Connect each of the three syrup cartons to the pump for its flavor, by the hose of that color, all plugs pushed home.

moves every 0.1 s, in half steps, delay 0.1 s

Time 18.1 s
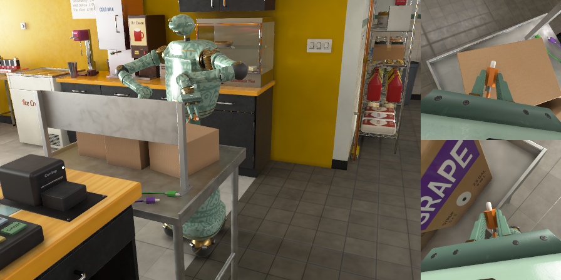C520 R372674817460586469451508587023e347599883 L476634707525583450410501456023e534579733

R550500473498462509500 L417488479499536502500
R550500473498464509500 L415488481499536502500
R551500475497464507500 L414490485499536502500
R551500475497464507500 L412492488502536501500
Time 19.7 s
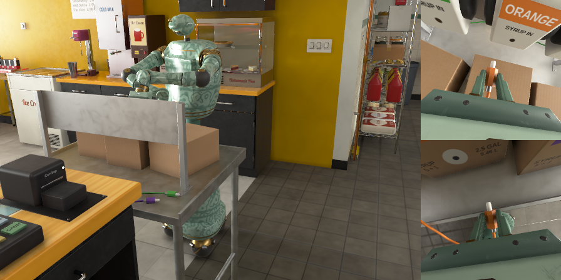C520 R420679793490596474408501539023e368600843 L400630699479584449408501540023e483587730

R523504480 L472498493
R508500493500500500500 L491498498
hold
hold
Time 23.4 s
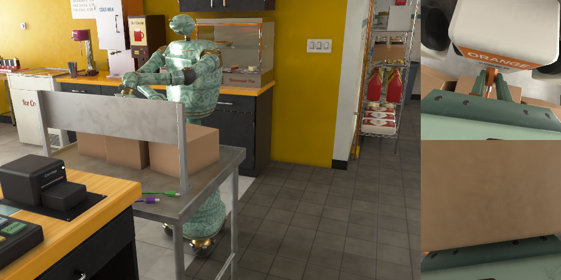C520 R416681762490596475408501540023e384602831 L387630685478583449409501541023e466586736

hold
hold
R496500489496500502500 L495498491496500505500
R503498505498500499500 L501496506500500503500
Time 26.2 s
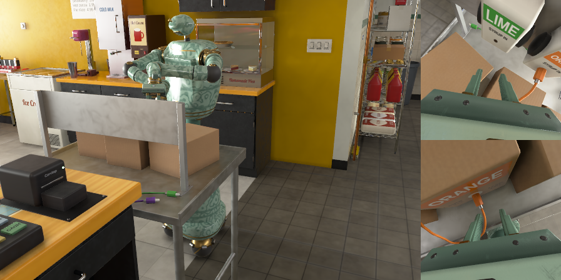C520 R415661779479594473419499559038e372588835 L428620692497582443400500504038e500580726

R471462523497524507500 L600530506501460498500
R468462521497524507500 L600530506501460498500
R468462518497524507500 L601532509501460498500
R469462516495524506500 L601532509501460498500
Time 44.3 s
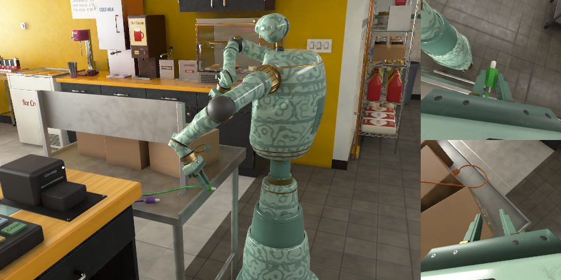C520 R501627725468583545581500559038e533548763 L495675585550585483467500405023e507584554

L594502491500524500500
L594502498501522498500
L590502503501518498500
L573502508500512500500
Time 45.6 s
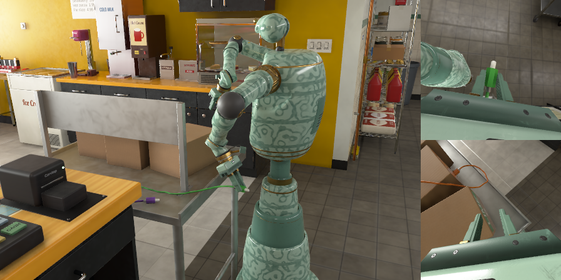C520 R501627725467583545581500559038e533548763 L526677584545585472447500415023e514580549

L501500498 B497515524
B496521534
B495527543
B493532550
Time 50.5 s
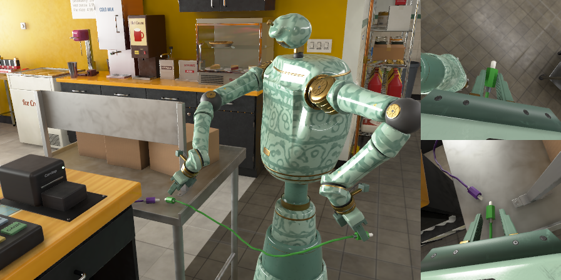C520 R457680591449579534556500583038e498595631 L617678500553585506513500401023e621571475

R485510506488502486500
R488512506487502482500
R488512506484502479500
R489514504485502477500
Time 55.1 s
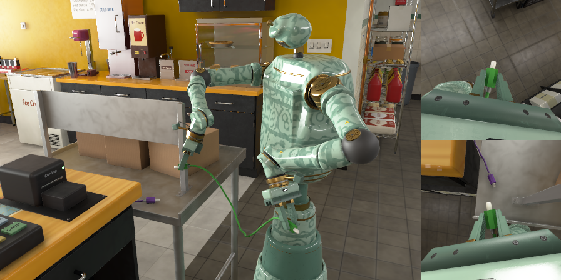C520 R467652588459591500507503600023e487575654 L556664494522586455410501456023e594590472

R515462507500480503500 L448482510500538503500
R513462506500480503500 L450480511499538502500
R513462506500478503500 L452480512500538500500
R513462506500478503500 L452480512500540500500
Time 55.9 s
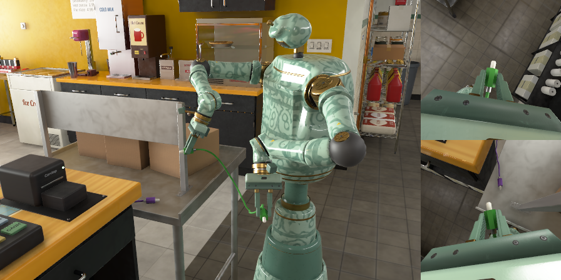C520 R472636590457589487477503597023e486566664 L535656499496587451400500510023e586593474

R515462504500480503500 L452476518502538501500
R516462505500480503500 L454476519502538501500
R516460505502480504500 L455476520502538501500
R515460504500478503500 L457476522500540500500
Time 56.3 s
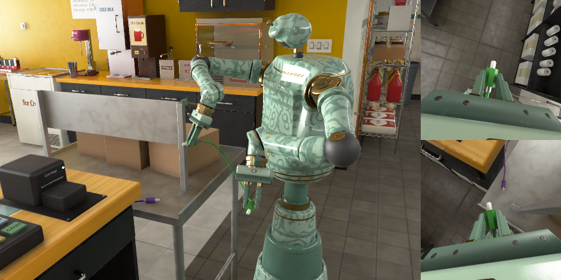C520 R475628590457588481464502593023e487561669 L525652502482587454407500537023e582593474

R516460503500478503500 L457474522500540500500
R517458504499480504500 L457472525502538501500
R522452508499482504500 L459468526502538501500
R522448510500484503500 L462466528502538501500
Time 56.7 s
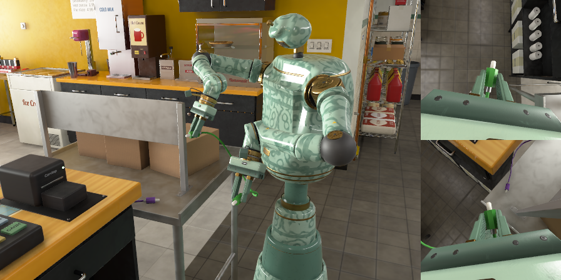C520 R479620591458587475450501587023e488558674 L516646507471587461421500561023e580592475

R523448513502486501500 L464462532500540500500
R520450516500490500500 L463456540500540500500
R519458515500496500500 L462446554500536500500
R514464514 L463442565502530501500
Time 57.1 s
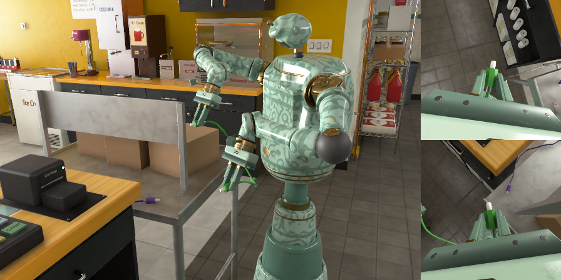C520 R483609594459586471442500582023e490552679 L508638514461587471441500581023e577591475

R512474510 L472454560500520500500
R509480508 L480470548500510500500
L489484527
R503496503
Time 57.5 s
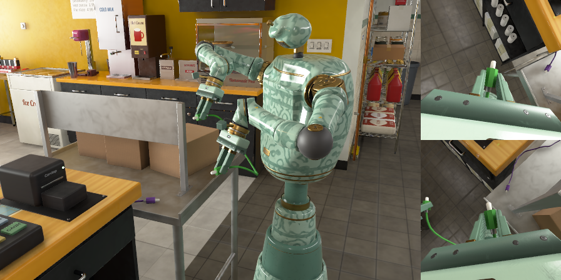C520 R485604596459587471443500582023e492547681 L502630526458587476451500587023e566589478

hold
L503500500
hold
B499496496
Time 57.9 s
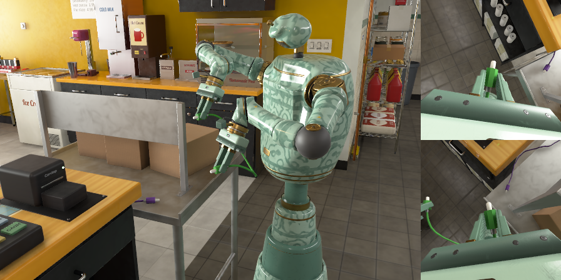C520 R485604596459587471443500582023e492547681 L502629526458587476451500587023e564588479

B498490489
B496482481
B494475473
B492468466
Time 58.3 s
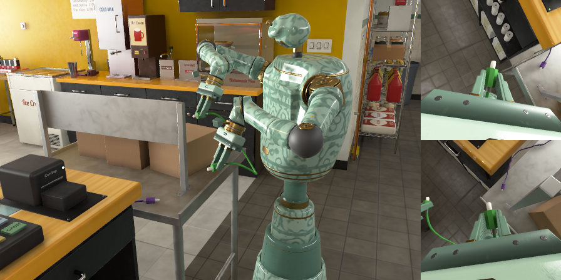C520 R485604604458587473446500584023e494547688 L499630534457588478454500589023e561589483

B491462460
B489458455
B488454450
B487451446
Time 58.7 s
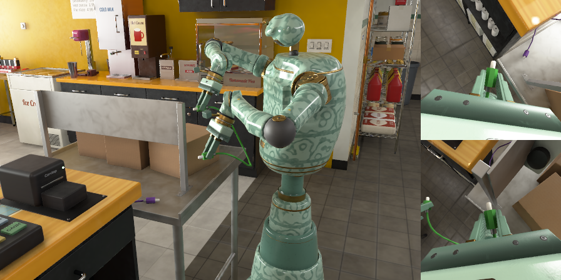C520 R485604633455587478456500590023e503547713 L491630562455588483465500594023e547589502

R503498503 B487449445
B486448444
B486448445
B487450447
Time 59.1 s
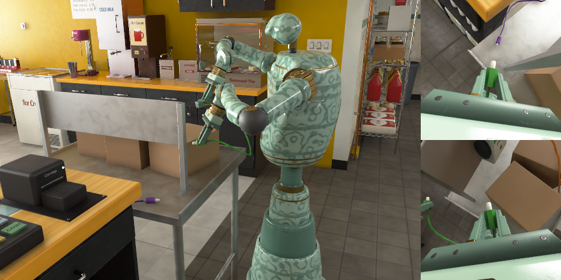C520 R490604672452587485471500596023e521547747 L485630600453588490481500598023e531588532

B488453449
B489457453
B490462459
B492467465
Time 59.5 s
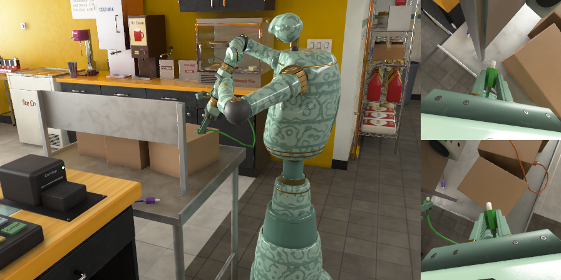C520 R500604705450587492485500599023e542547775 L485629635452587497495500600023e520588561

B494473472
B496480479
B497488486
hold
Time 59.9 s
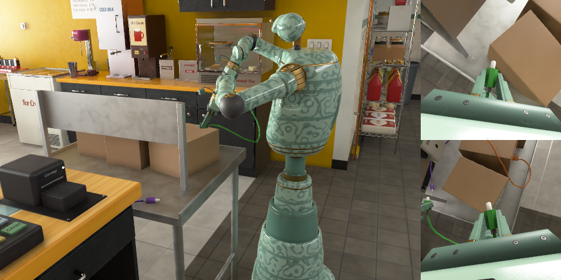C520 R508604722450586496493500600023e556547791 L487629653451587501502500600023e516588579

hold
hold
hold
hold
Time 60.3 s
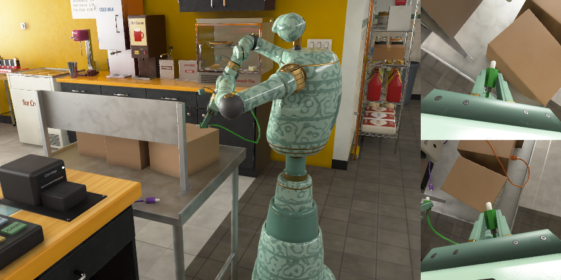C520 R508604721450587497493500600023e558547792 L487630653452587502503500600023e516588581

hold
hold
hold
hold
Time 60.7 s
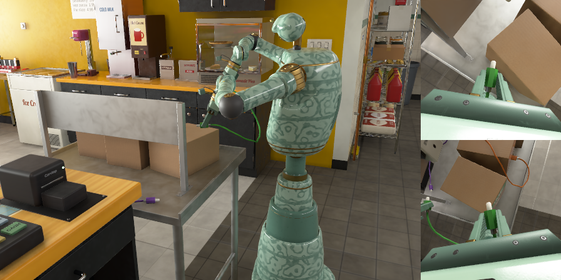C520 R508604722450587496493500600023e558547792 L487629654452587501503500600023e516589581

hold
hold
R497514513
R493534528
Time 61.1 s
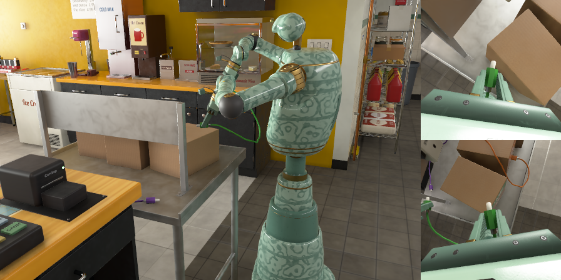C520 R508604722450586496493500600023e558547792 L487629654452587501503500600023e516589581

R490560538502496501500
R489580540503492503500
R491588531505482504500
R490586522509472505500 L499500502
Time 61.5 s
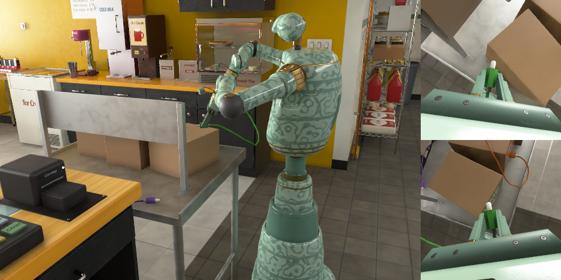C520 R506618730450586496489499599023e560557798 L487629654452587501503500600023e516589581

R490580515512466507500 L484500513500498500500
R489578514512464507500 L469500526502492501500
R487574516511464509500 L454500535505482504500
R485572519511464509500 L447500537508472506500
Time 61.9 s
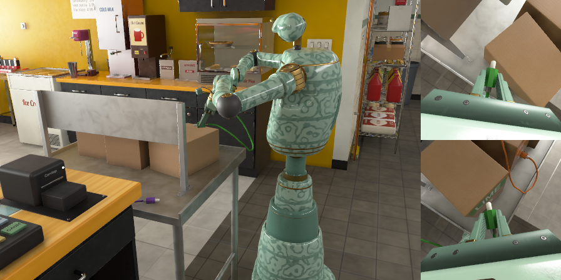C520 R504635733448585490465490593023e562571802 L483630657451587500499499600023e514589584

R484572520512464507500 L448500535509466508500
R482570522512466507500 L452500531510464510500
R481570521511466509500 L453500526510464510500
R484570520509466508500 L454498525511464509500
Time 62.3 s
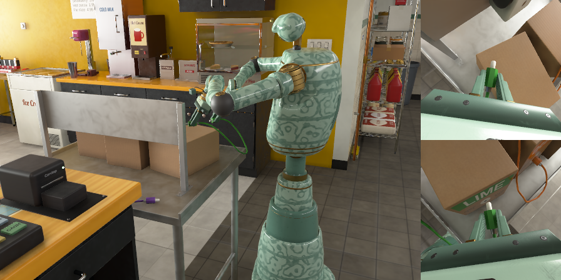C520 R501650737447583484444480580023e566581804 L472630664447585493475493597023e508590595

R485572519511464506500 L454496525511464509500
R486576517512466507500 L454496525511464509500
R489584514511472506500 L454496522509464508500
R490588510506478505500 L454496519509464508500
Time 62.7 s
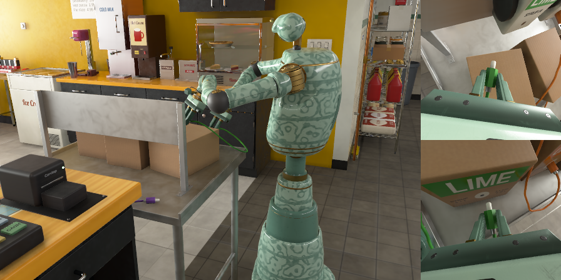C520 R498666741448582477427471562023e567587804 L462630669445582485452484586023e505590605

R492574507503488503500 L454496519509464508500
R495554503 L454496519511464509500
R497528500 L452496518510464510500
L451496520510466510500
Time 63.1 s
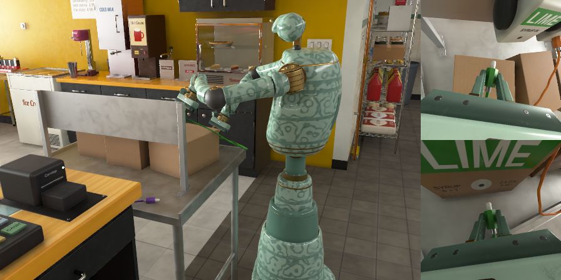C520 R496681742449582475423469556023e565594801 L452630673446581476432475569023e503589616

L451496520511466509500
L448496520511464509500
L438500522509468508500
L430502526508472506500
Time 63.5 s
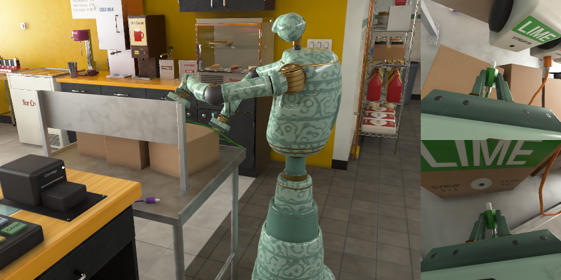C520 R496681742449582475423469556023e565595800 L442629677449580468419467548023e502588629

L436502523503484505500
L450500514502494504500
L471500505
hold
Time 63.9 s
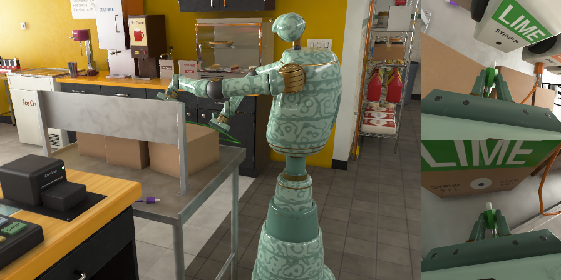C520 R496681742449582475423469556023e565595800 L430630681451580464415464538023e504585646

hold
hold
hold
hold
R497502487 L499500489
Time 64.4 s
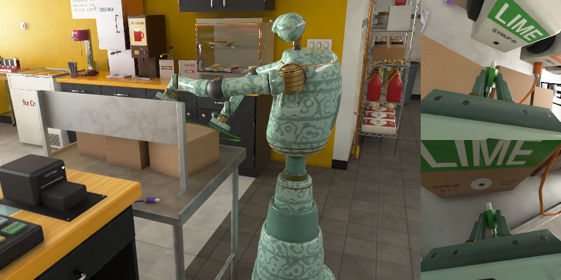C520 R496681742449582475423469556023e565595800 L429630681450579465415464539023e505585647

R493504477500498500500 L495500478
R488504467 L488500467499500502500
R482502465502498501500 L486500466
R483502471 L488500470
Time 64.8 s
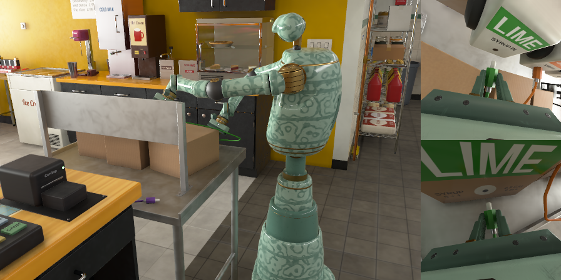C520 R494682737449582475423469555023e562596798 L427630676450579464415464539023e504585644

R488500477 L492500478
R491498485 L496498486
R495498491 L498498490
R495498491 L498498490
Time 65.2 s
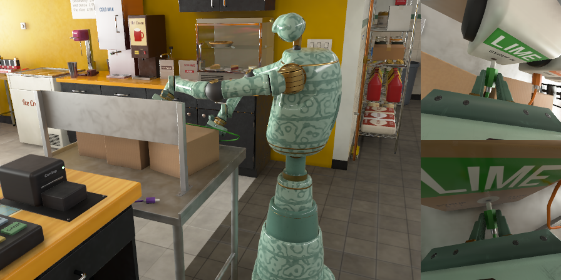C520 R491682733449582475423468555023e559598794 L425630672450579465415464539023e503586640

R495500491 L496500489
R495500491 L496500489
R492500488 L496500486
R488500483 L492500481497498500500
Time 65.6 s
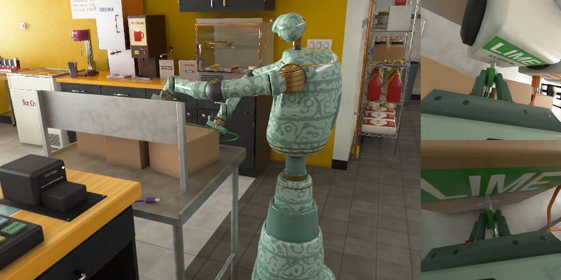C520 R490682732449582475423468555023e558598792 L425630671450579465415464539023e503586639

R483500476 L489500476
R483502473497498500500 L486500473
R483502473 L484500466496498502500
R483502473496498502500 L485500470
